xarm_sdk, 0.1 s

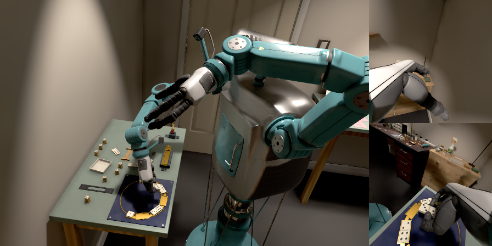R 426 14 74, -35 -1 -94, 23 97 -10, 10, tips 17 28 107, 18 63 108, 6 44 68. L 488 274 585, 77 -25 -58, -33 -94 -3, 96, tips 15 12 123, 21 -106 124, 4 -106 125. Base. Camera 593 771 863, -28 -80 -52, -96 27 9
right.set_servo_cartesian([425.8, 14.3, 74.3, -174.2, -19.7, 164.5])
right.set_gripper_position(90)
right.move_thumb(17.5, 28.4, 107.0)
right.move_index(18.2, 62.9, 108.4)
right.move_middle(6.4, 44.2, 67.5)
left.set_servo_cartesian([488.2, 274.2, 585.4, -177.2, -54.2, -21.5])
left.set_gripper_position(850)
left.move_thumb(15.1, 12.0, 123.1)
left.move_index(21.2, -105.6, 124.3)
left.move_middle(4.1, -106.2, 125.3)
base.move(0.0, 0.0, 0.0)

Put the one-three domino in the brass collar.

right.set_servo_cartesian([428.6, 15.6, 72.8, -173.9, -19.9, 164.7])
right.set_gripper_position(61)
right.move_thumb(17.7, 29.7, 105.9)
right.move_index(18.8, 58.6, 106.6)
right.move_middle(6.4, 43.9, 67.3)
left.set_servo_cartesian([492.8, 276.1, 583.0, -177.5, -54.0, -21.2])
base.move(31.3, 4.5, 4.2)
